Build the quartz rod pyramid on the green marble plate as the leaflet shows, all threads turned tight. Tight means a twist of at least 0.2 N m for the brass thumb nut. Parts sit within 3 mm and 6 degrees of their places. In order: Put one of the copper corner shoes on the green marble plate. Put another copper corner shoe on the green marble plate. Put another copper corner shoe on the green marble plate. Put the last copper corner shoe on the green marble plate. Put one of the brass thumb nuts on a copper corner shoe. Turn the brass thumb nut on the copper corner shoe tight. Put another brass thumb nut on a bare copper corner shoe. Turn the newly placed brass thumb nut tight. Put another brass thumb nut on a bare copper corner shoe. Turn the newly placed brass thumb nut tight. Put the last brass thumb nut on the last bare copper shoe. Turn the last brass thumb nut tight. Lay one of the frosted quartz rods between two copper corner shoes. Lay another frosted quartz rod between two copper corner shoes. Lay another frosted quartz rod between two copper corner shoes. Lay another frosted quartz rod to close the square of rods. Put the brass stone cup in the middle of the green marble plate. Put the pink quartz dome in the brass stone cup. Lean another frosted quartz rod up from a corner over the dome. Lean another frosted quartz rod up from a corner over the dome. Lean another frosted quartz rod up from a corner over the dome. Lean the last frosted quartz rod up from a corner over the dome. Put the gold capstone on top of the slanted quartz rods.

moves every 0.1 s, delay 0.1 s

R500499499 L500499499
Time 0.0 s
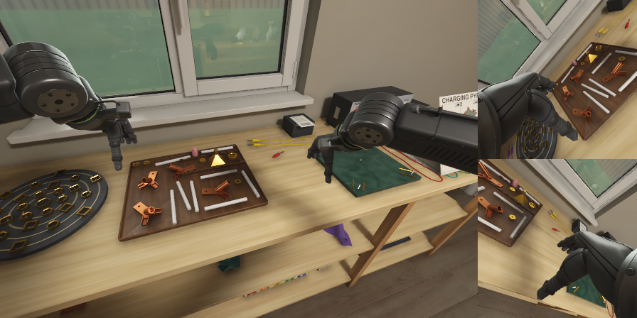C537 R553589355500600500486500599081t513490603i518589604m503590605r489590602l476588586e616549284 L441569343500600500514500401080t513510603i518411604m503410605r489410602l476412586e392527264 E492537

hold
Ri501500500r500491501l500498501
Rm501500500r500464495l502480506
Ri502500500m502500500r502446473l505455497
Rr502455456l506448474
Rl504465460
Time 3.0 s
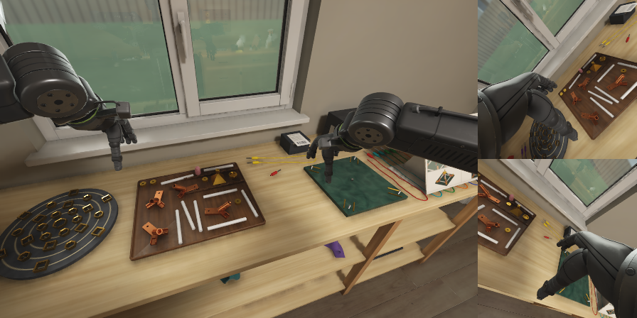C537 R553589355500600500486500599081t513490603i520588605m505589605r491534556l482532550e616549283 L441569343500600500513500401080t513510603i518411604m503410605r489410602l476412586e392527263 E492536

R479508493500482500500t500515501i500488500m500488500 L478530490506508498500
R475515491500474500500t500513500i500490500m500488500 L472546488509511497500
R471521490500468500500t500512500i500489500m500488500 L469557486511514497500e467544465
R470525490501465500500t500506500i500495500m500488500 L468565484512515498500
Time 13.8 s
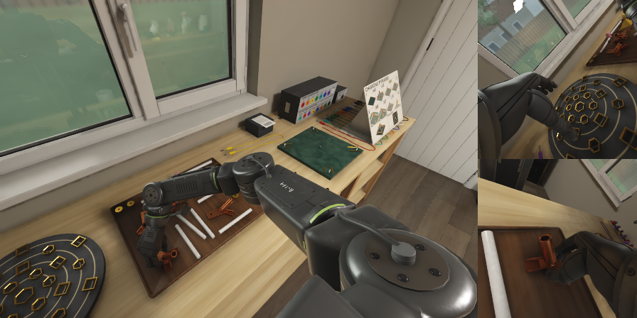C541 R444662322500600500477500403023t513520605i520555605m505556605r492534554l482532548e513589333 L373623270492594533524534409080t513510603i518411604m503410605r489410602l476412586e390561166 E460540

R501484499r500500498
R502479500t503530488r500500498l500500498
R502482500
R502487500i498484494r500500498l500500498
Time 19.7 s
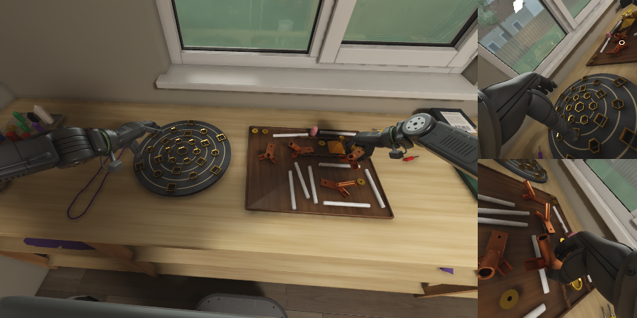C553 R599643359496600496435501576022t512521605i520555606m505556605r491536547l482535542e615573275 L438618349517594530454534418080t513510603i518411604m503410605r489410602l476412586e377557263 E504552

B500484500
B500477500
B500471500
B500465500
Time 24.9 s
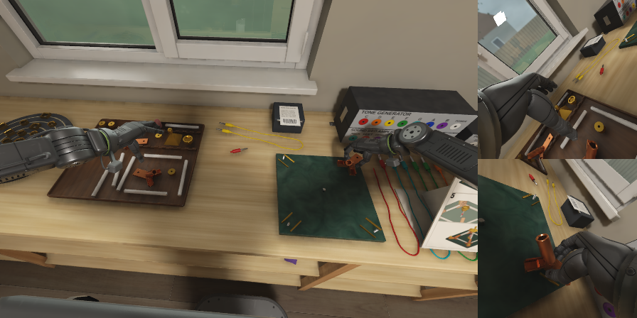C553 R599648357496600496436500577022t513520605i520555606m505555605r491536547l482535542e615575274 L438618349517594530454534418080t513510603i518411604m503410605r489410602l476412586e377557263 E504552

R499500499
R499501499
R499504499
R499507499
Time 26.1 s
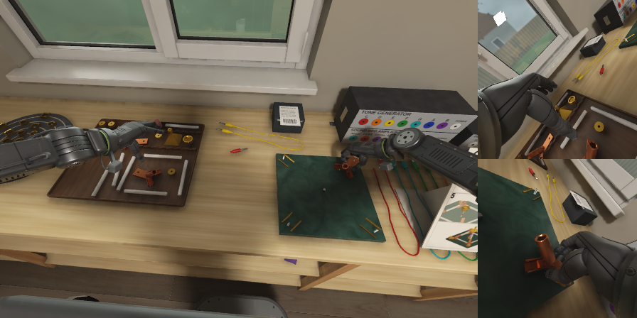C553 R598653357496600496437501578022t513520605i520555606m505555605r491536547l482535542e614578275 L438618349517594530454534418080t513510603i518411604m503410605r489410602l476412586e377557262 E504552

Rt501508498i499496499m500497499
R499497499t500499500i500501500m500501500
R498494498499500501500t500499500i500501500
R495491494498499502500t501499500i500502500m500502500
R491490490497498504500t501498500i500503500m500503500
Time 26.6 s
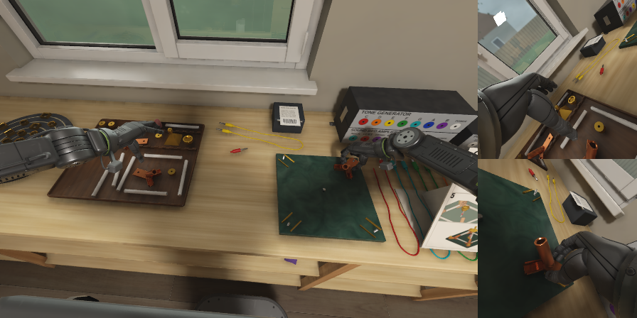C553 R598652357496600496437501578025t512519605i519556606m505556605r491536547l482535542e614578275 L438618349517594530454534418080t513510603i518411604m503410605r489410602l476412586e377557263 E504552

R488492486496497505500t500498500i500504500m500504500r500500501l500499501
R487495485496497506500t500499500r500498505l500498504
R490497488t500501500r500499504
Rr500499506l501499505
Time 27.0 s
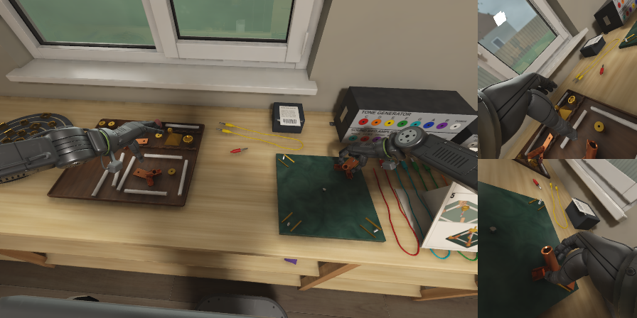C553 R595650354491599492435500576031t513517605i519560606m505560605r491535550l481534545e616576273 L438618349517594530454534418080t513510603i518411604m503410605r489410602l476412586e377557263 E504552

hold
Rt500504500i500496500m500497500r500499504l501500504
Rt500510500i501491500m500492500
Rt500506500i501494500m500495500
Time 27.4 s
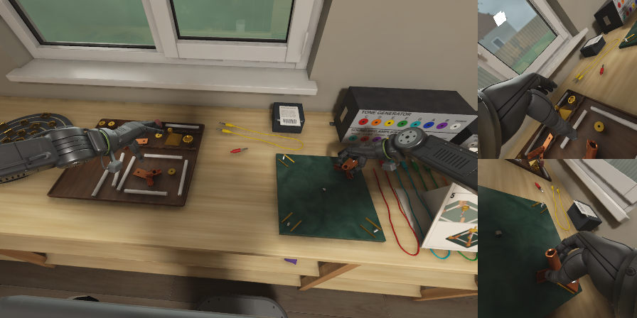C553 R594650352490599491435500576024t513521605i520557606m505558605r491534555l482533550e616576272 L438618349517594530454534418080t513510603i518411604m503410605r489410602l476412586e377557263 E504552

R500500499t500507498i500497499m500497499r500500499l500500499
Rt500511497i499495498m500495498r500500497l500500498
Rt501512496i499494498m500494498
Ri499495499l501500498
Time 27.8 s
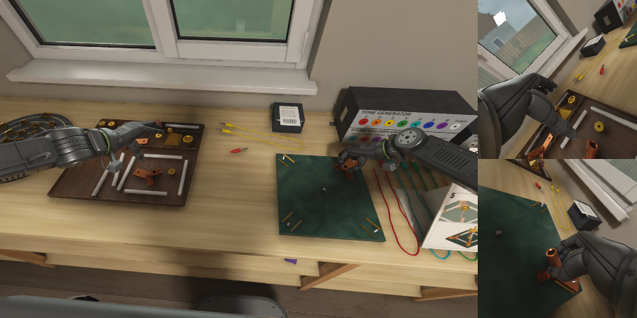C553 R594650352490599491435500576014t513527604i520552605m506555605r491534554l482533549e616577272 L438618349517594530454534418080t513510603i518411604m503410605r489410602l476412586e377557263 E504552

Rr500500498l501501498
Rt500509497m499494498r500500498
Rr500500498l500500498
Rr500500498l500500498
R501498499500497500500
R502498498500495500500r500501498l500501498
R503499498500493500500
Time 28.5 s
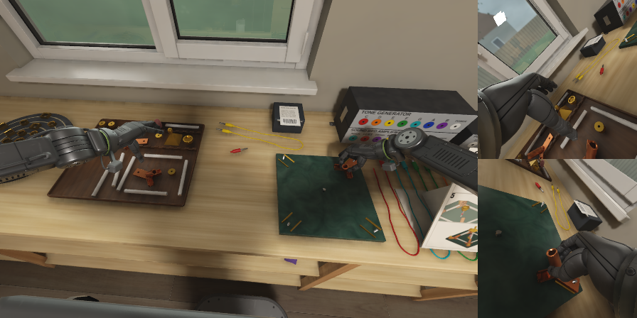C553 R594650352490599491434500575012t513528604i519551605m505554605r491534550l482534545e616577273 L438618349517594530454534418080t513510603i518411604m503410605r489410602l476412586e377557263 E504552

R503499498500494500500
R502499499500495500500r500501498l500501499
Rt500507498i500497499m500496498r500501499
Rt500502500i500499500m500498500r500501500
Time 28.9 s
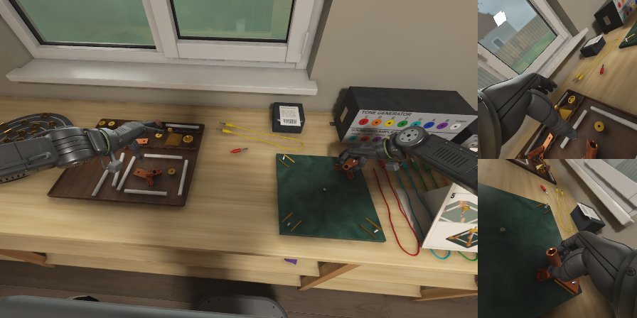C553 R594650352490599490429500571012t513528604i519552605m505554605r492535548l482535544e616577273 L438618349517594530454534418080t513510603i518411604m503410605r489410602l476412586e377557263 E504552

Rt500499500i500501500m500501500r500499501l500499501
Rt499498500m500501500r500499501
Rt499498500i500502500m500502500
R501499499t499497500i500502500m500502500
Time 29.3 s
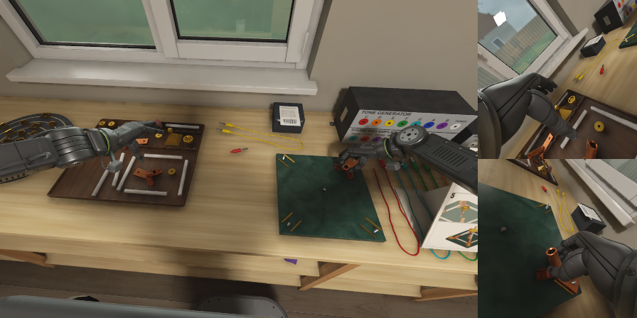C553 R595650352490599490429500570015t514527604i520553605m505556605r492534549l481534544e615578274 L438618349517594530454534418080t513510603i518411604m503410605r489410602l476412586e377557263 E504552

Rt500496500i500504500m500504500
hold
Rm500501500
Rt500498500i500502500r500500502l501499502
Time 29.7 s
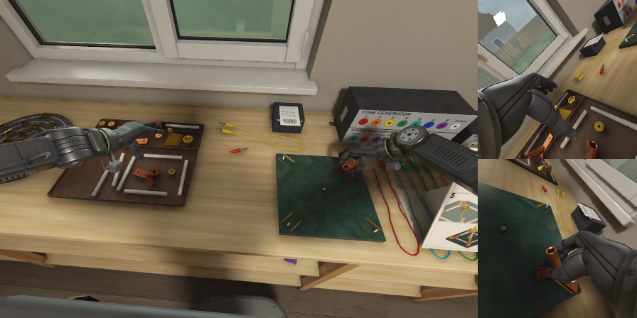C553 R595650352490599490429500570023t513523604i520557605m505560605r492534549l481534544e615578274 L438618349517594530454534418080t513510603i518411604m503410605r489410602l476412586e377557263 E504552

Rt500497500
Rr500500504l501498503
Ri500501500
Rm500501500r500500503l500499502
Rt500499501
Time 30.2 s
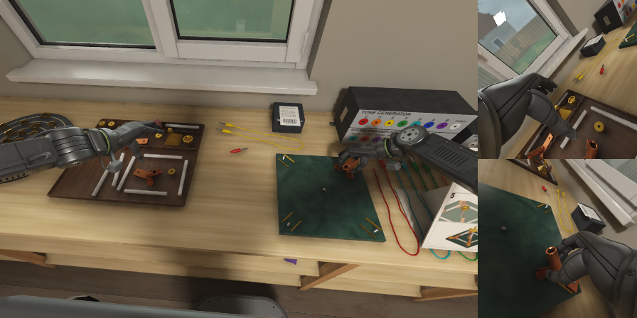C553 R595650352490599490429500570026t513520604i520559605m505559605r492534552l482532547e615578274 L438618349517594530454534418080t513510603i518411604m503410605r489410602l476412586e377557263 E504552

Rr500500502l500500501
Rr500500502
Rl501500501
Lr500501500
Rl500501501 Li501500500m501500500r500517501l501507503
Li502500500r501544489l503531505
Lm502500500r502554465l506551489
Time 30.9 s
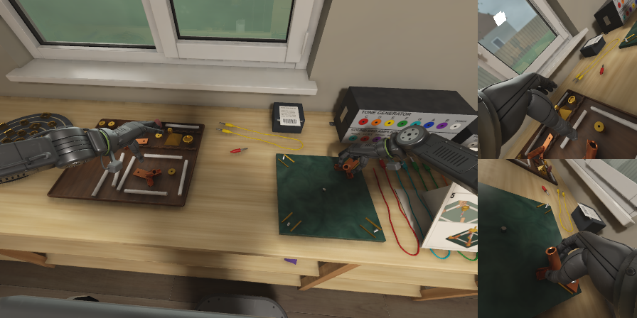C553 R595650352490599490429500570028t513519605i520559605m505560605r492534555l482532549e615578274 L438618349517594530454534418080t513510603i518411604m504410605r489413603l477413586e377557263 E504552

Lr502539456l505547465
Ll504525461
Ll501506475
Ll500499491
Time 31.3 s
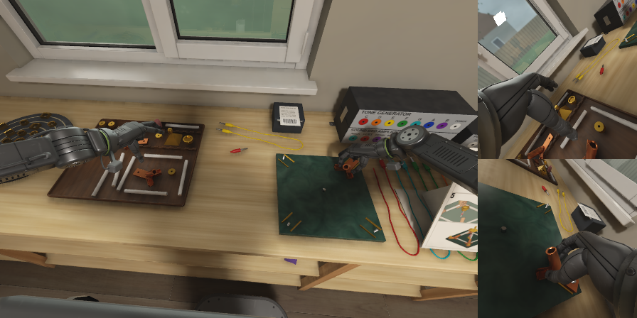C553 R595650352490599490429500570028t513519605i520559605m505560605r492534555l482533550e615578274 L438618349517594530454534418080t513510603i520411604m505410605r492467562l483468560e377557263 E504552

R500498499 L499500499t500498501i500505501m500503500r500499496l500500496
R500492499 L497504499498499501500t500492501i500511501m500508500
R500484499e504489499 L493510499496498502500t500489501i500514501m500512500
R501470500 L488520500493496503500t500488501i500512500m500512500
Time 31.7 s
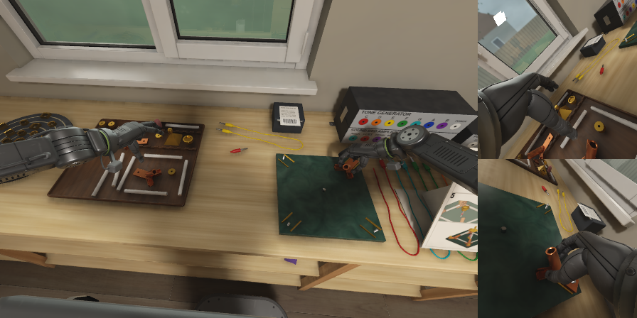C553 R595649352490599490429500570028t513519605i520559605m505560605r492534555l482533550e615577274 L438618349517594529454534418080t513508604i520416605m505413605r492466556l482467550e377557263 E504552

R501458500501501500500 L482529501490494504500t500488500i500511500m500512500
R499444497506504501500 L476539501487493506500t500488500i500510500m500512500e507505515
R497435494512508503500 L471545501484491507500t500489500i500505500m500511500e507507517
R494429490517511504500 L471547501484491508500t500495500i500504500m500505500
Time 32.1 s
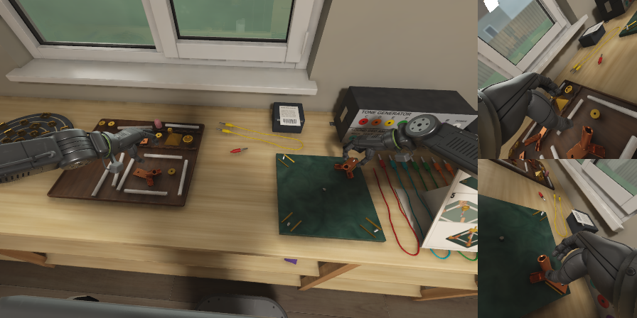C553 R595636352490599493430498572028t513519605i520559605m505560605r492534555l482533550e621569268 L432628350511598519458522412047t513492605i520433606m505430605r492466555l482468550e378558267 E504552

R491427487520513506500 L473544500485491508500t500496500m500503500
R489427485521514507500 L478536500488493507500i500503500m500502500
R488428483521514508500 L482529500490494506500t500489498i500507499m500506498r500500498l500499499e508509515
R487428482521514509500 L487521500t500498500i500502500m500501500r499500500l500499500
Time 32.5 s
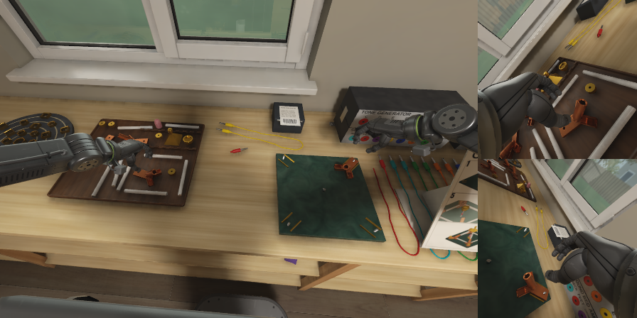C553 R593617350487598512440482578028t513519605i520559605m505560605r492534555l482533550e627563257 L424641350503600506465506407039t513487605i520435606m505435605r492466555l482468550e380559271 E504552

R486428482521513509500 L491514500t500501500i500499500m500499500r500500501l500500501
R485428481521513510500 Lr500500501l500500501
R484430481521512511500
R484435482519511511500
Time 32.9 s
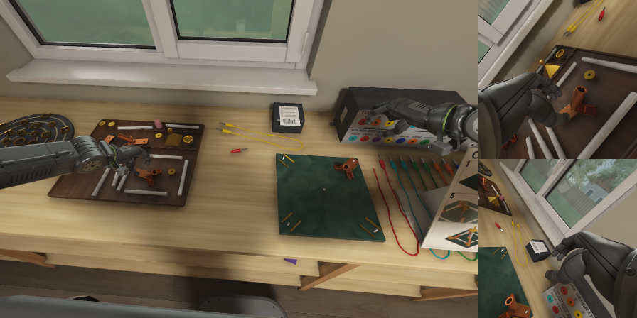C553 R589595346482592536454460579028t513519605i520559605m505560605r492534555l482533550e631558242 L421646350500600500467500405036t513485604i520436605m505436605r491466556l482467550e382562274 E504552

R485442483517510510500
R487452486514508509500
R489463488511506507500
R491475491
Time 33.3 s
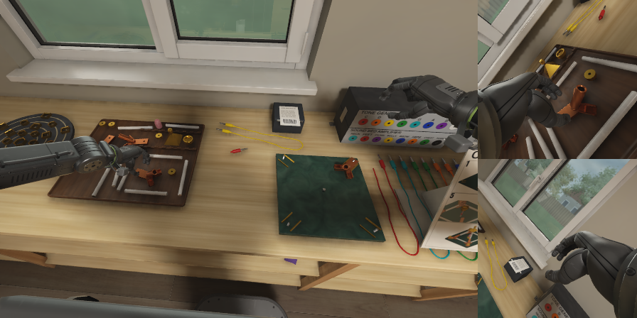C553 R584574341478580556469440574028t513519605i520559605m505560605r492534555l482533550e632556231 L421647350500600500468500405037t513486604i520436605m505435605r492466556l482467550e382562274 E504552

R494484494
hold
hold
R499499498
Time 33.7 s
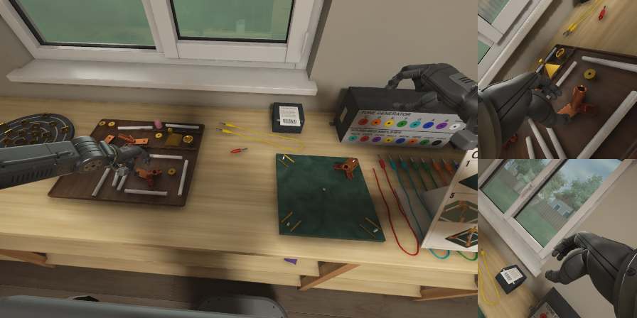C553 R582569340477577560473436572028t513519605i520559605m505560605r492534555l482533550e632556230 L421647350500600500468500405037t513486604i520436605m505435605r492466556l482467550e382562274 E504552

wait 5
L499500499
hold
hold
hold
L498507500
L498516500500500499500
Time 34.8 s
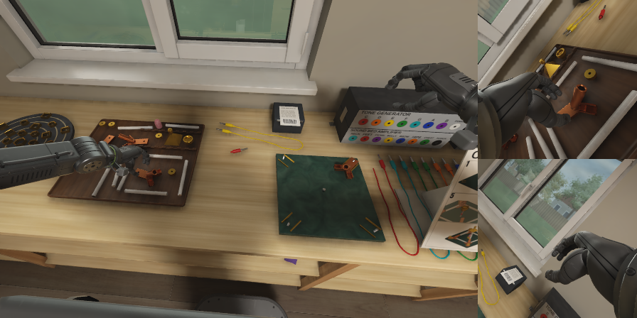C553 R582569340477577560473436572028t513519605i520559605m505560605r492534555l482533550e632556230 L420647350500600500468500405037t513486604i520436605m505435605r492466556l482467550e382562274 E504552

L498523500
L499525500
L499522499
L500518499t500496500i500503500m500502500
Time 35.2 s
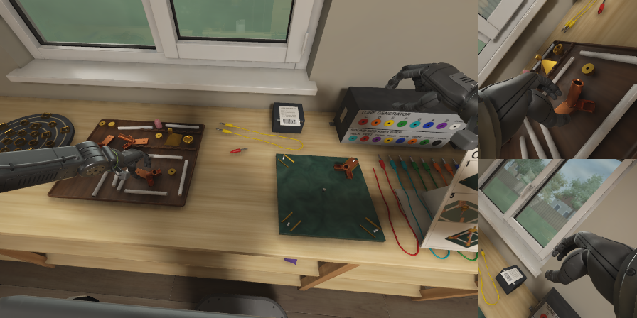C553 R582569340477577560473436572028t513519605i520559605m505560605r492534555l482533550e632556230 L420653350500600500467500405038t513486604i520436605m505435605r492466556l482467550e383564276 E504552

L500511499t500494500i500505500m500505500
L500506499
Lt500495500i500505500m500505500
L500502499i500505500m500505500
